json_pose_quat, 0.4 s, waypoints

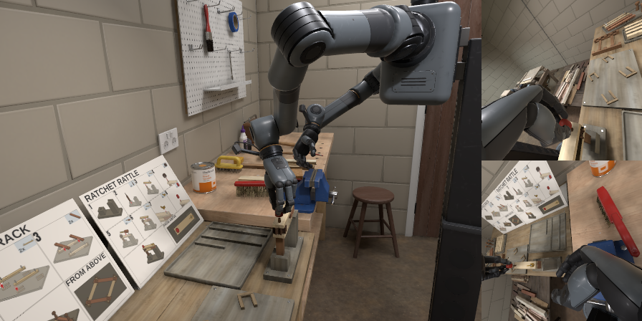R 364 31 210, -60 74 -29, 64 23 -73, 23, tips 17 27 123, 25 67 125, 6 67 124, -14 67 121. L 325 366 163, 0 0 -100, 83 -56 0, 13, tips 17 -32 123, 25 -61 125, 6 -62 124, -14 -43 57. Base. Camera -35 1103 538, 52 -81 -28, -85 -53 -5
{"right": {"position": [0.364, 0.031, 0.210], "rotation": [0.595, -0.620, -0.512, -0.007], "gripper": 0.023, "thumb": [0.017, 0.027, 0.123], "index": [0.025, 0.067, 0.125], "middle": [0.006, 0.067, 0.124], "ring": [-0.014, 0.067, 0.121]}, "left": {"position": [0.325, 0.366, 0.163], "rotation": [0.002, -0.884, -0.468, -0.002], "gripper": 0.013, "thumb": [0.017, -0.032, 0.123], "index": [0.025, -0.061, 0.125], "middle": [0.006, -0.062, 0.124], "ring": [-0.014, -0.043, 0.057]}, "base": [0.000, 0.000, 0.000]}

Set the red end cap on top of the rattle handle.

{"right": {"position": [0.365, 0.031, 0.210], "gripper": 0.024, "thumb": [0.017, 0.028, 0.123], "ring": [-0.015, 0.068, 0.121]}, "left": {"position": [0.324, 0.368, 0.162], "rotation": [0.004, -0.884, -0.467, -0.001], "gripper": 0.000, "thumb": [0.017, -0.036, 0.122], "index": [0.025, -0.059, 0.124], "middle": [0.006, -0.059, 0.123], "ring": [-0.014, -0.042, 0.060]}, "base": [0.000, 0.000, -0.001]}
